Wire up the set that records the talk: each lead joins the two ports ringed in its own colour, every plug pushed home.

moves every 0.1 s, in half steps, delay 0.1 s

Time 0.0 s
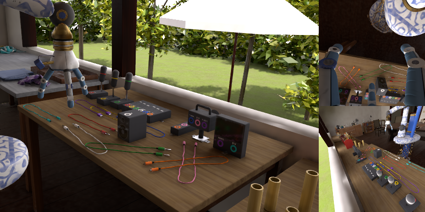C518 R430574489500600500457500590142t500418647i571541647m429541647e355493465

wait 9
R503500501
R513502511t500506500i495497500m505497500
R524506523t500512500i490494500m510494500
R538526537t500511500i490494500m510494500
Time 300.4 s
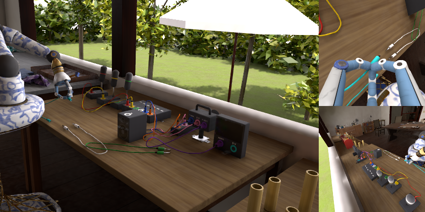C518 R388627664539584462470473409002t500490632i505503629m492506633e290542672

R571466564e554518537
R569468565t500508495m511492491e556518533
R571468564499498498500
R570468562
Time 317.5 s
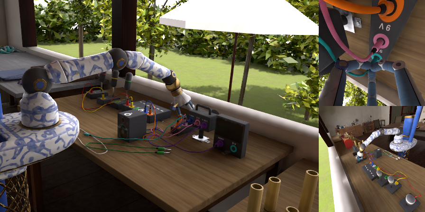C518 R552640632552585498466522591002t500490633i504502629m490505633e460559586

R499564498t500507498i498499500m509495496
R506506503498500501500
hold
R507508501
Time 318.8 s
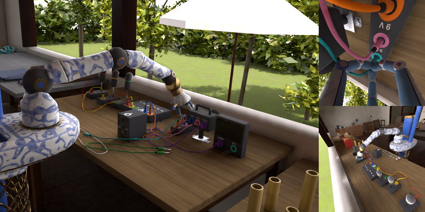C518 R552640632552585498467523591002t500491634i505503631m492506634e460558586

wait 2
R502506499
R502500499
R502496499i497498498m508494494
R502492499t500507496
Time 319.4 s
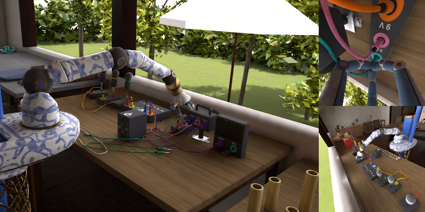C518 R552639632552585498466523591001t500491634i505503631m492506635e460558586

Rt500506496
Rt500505496i497498498m507494495
R500494500m506494495
Ri498498498
Rt500504497i498498499
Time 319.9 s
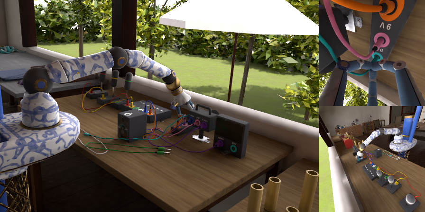C518 R552639632552585498466523591001t500491634i505504632m492507635e460557586

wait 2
Rt500503497i499499499m504495496
Rt500499498i503501500m500498497
Rt500494498i507504500m495500497
Rt500493499i508504501m494501498
Rt500493500m493502500
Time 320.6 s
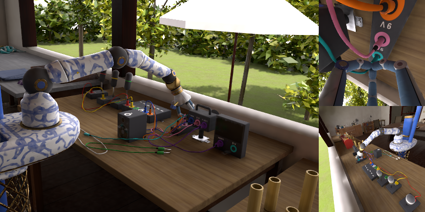C518 R552638632552585498466523591007t500488632i509505632m491506632e460557586

Ri503502501m496502501
Rt500497500m499501500
hold
R497490499t500495500i503502500m498501500
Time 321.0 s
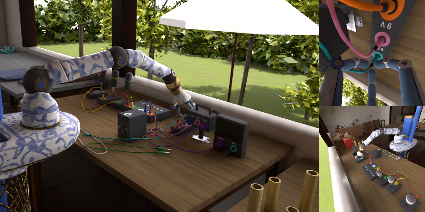C518 R552638632552585498466523591017t500483632i514508633m486508633e460557586

R490470498
R476448497500498500500
R459432495497496504500
R434432490495492507500
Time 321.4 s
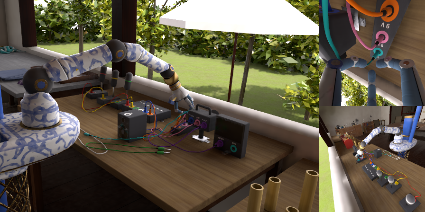C518 R547628632552586498465523591023t500478632i516510633m484509633e456545584

R404446486494488510500t500501500
R381462482491484514500t500502500
R371480479491480516500
R369494479489478517500t500502500
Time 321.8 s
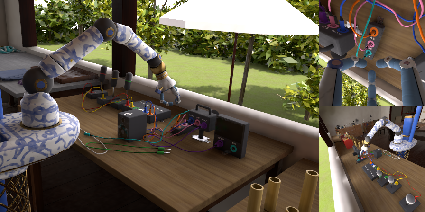C518 R522619628545589500452524584023t500480632i516510633m484509633e445523577

R367498480489478517500
R367500480488476520500
R369500479489474522500
R366500479491474521500
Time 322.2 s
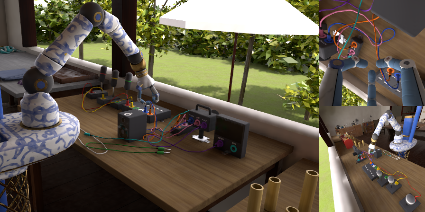C518 R493619623534594500435524572022t500481632i516510633m484509633e433510571

R369500479491474521500
R370502481491472521500e467470468
R367502480493472522500
R367500480495472521500
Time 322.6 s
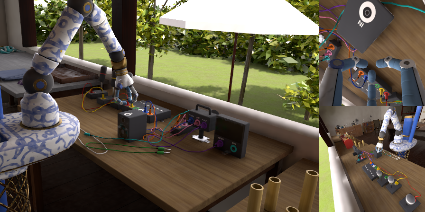C518 R463619618521598500419518555022t500481632i516510633m484509633e424503564

R367502480495472521500
R369512479496474518500
R372526482498476517500
R385550484498478517500
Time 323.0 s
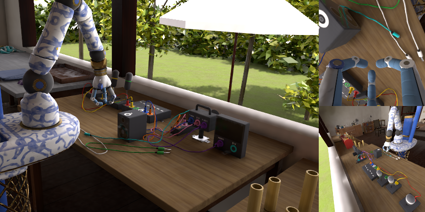C518 R435622613510600500408509538022t500481632i516510633m484509633e415498561

R405580487497480515500
R432594491498484513500
R453590493500488509500
R470574495501492506500
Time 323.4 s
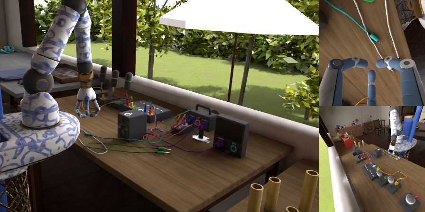C518 R418641610501600500403501526022t500481632i516510633m484509633e421505574

R485554497
R495534498
hold
hold
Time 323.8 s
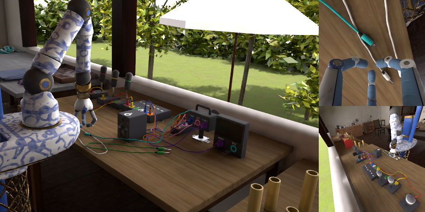C518 R416649610500600500403500524022t500481632i516510633m484509633e421510583

hold
hold
hold
R499514498
R501528497
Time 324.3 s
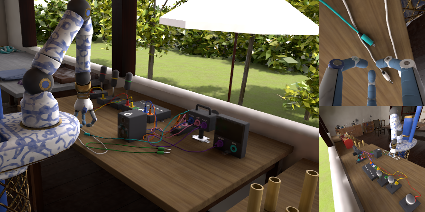C518 R416650610500600500403500525022t500481632i516510633m484509633e421510584

R502526499
R502520499
R500516500
R500514500
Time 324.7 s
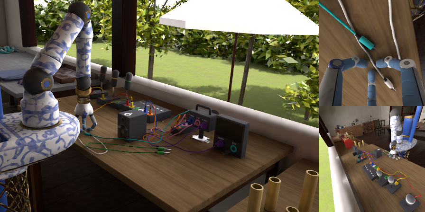C518 R416655609500600500403500525022t500481632i516510633m484509633e420514590

R500508500
Rm499501501
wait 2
Rt500499501
Rt500502501i499499501m502500501
Rt500504501i497498501m504498501
R500504500
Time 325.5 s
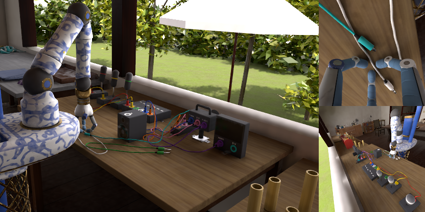C518 R416656609500600500403500524019t500483632i515509632m485508632e419514591

Rt500504501i496498501m504498501
Rt500504501i496498501m504498501
Ri496498501m504498501
Rt500504500i496498500m504498500
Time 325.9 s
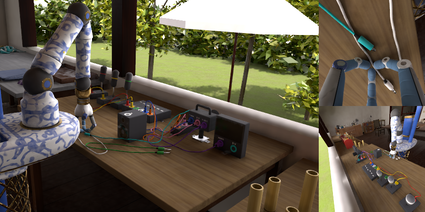C518 R416656609500600500403500524008t500488632i511506632m490506632e419514591

Rt500504500i496498500m504498500
Rt500504500i496498500m504498500
Rt500504501
Rt500504500i496498500m504498500
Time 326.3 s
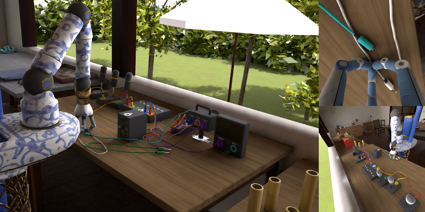C518 R416655609500600500403500524003t500492633i509505633m492505633e419514591

Rt500501499i498499499m502499499
Rt500505496i493496495m507496495
Rt500508495i489494492m511494492
R503504501t500509494i488493491m512493491
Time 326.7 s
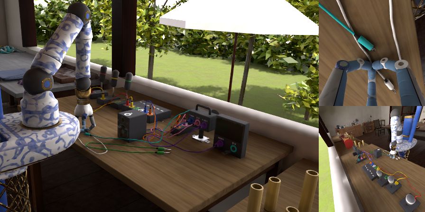C518 R416656609500600500403500524002t500492632i509505632m493505632e419514591

R504494503i488493492
R511486508
R526488518
R539496527
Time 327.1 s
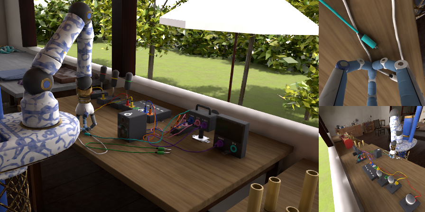C518 R419654611500600500403500524001t500492633i509505633m494504633e423514587

R547502532
R547504534
R540504528
R529504521
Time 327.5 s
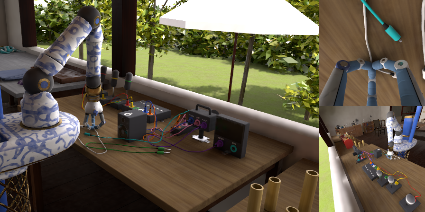C518 R429654619500600500403500524001t500492633i509505633m494504633e432518585

R515502510
R504500503
hold
hold
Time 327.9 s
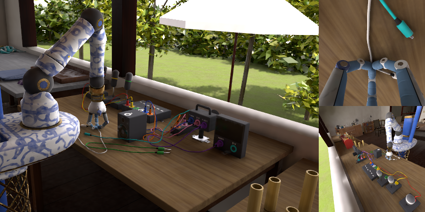C518 R431655620500600500403500524001t500492633i509505633m493504633e434519585

hold
Rt500508494
Rt500504496i493496494m506496494
Rt500496499i501501498m498501498
Rt500491500i506504500m492504500
Rt500490501i507505501m490505501
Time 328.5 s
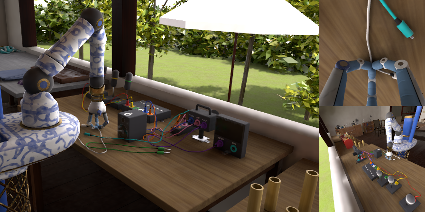C518 R431655620500600500403500524003t500490632i509505632m493504631e434519585

Rm492505502
Rt500497500i503502500
Rm499501500
R500496500t500499500i502501500m499501500
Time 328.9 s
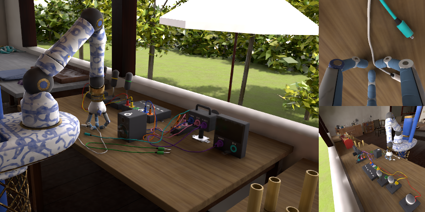C518 R431655620500600500403500524021t500482633i516509633m484509633e434519585

R500480500t500497500i503502500m498501500
R500462500
R500438500
R499420498
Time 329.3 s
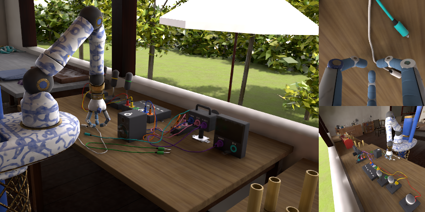C518 R431648620500600500403500525026t500479633i518511633m482510633e432513579

R499406498
R500400500
R500408500
R498420501
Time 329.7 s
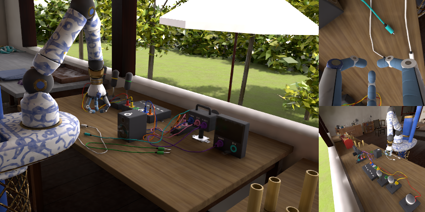C518 R431628620501600500403501524027t500479633i519511633m482510633e425503565

R499438503
R501458502
R502478499
hold
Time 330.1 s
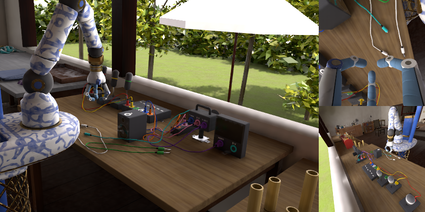C518 R431616620500600500403500524027t500479633i519511633m482510633e419499560

R500500500
hold
B500499500
B500492500
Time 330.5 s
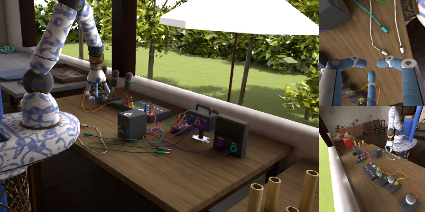C518 R431616620500600500403500524027t500479633i519511633m482510633e420500559

B499480500
B498468499
B498460499
B498458499
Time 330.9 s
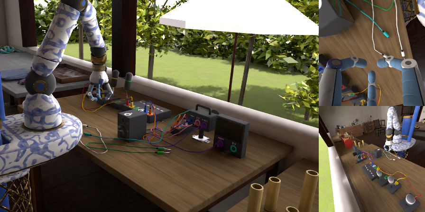C518 R437616612500600500403500525027t500479633i519511633m482510633e428500550

B498462499
B498470499
B499482500
hold
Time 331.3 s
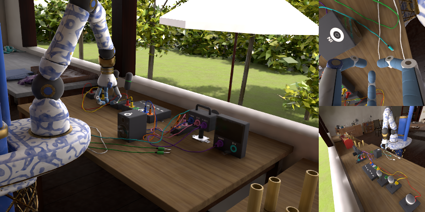C518 R448615600500600500403500525027t500479633i519511633m482510633e437500539

hold
hold
hold
hold
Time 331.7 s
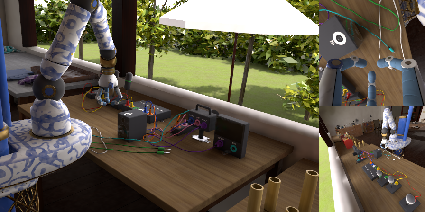C518 R448616600500600500403500525027t500479633i519511633m482510633e436500539

hold
R489500497500502500500
R479502495501506502500
R477510494503514505500
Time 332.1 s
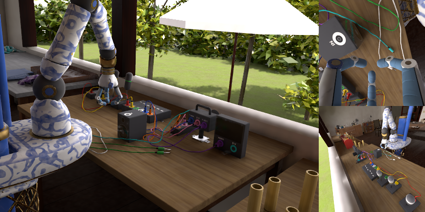C518 R446616599500600500403500526027t500479633i519511633m482510633e435499539

R479520495506522511500
R481526494506532515500
R481528494507540517500
R478528493506546520500
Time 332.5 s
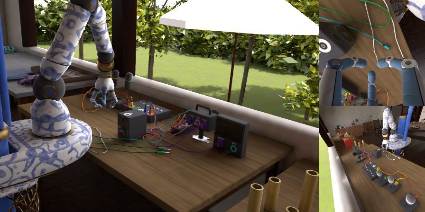C518 R441620598492600505411491545027t500479633i519511633m482510633e438500539

R480528493503548523500
R483530493503550526500
R482530496501550527500
R481530494499550528500
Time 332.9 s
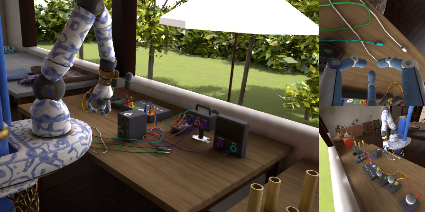C518 R437627597477597513437476574027t500479633i519511633m482510633e445503539

R483530493497548529500
R483532493495548530500
R484534495495546528500
R486534494494540526500
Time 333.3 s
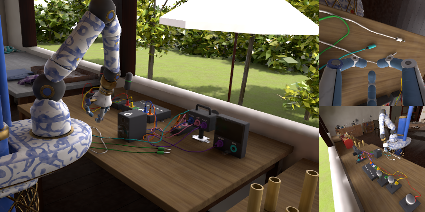C518 R432634596463590521476469592027t500479633i519511633m482510633e457511538

R486534494493534524500
R486536496493526520500
R487536498494520514500
R489536497498510508500
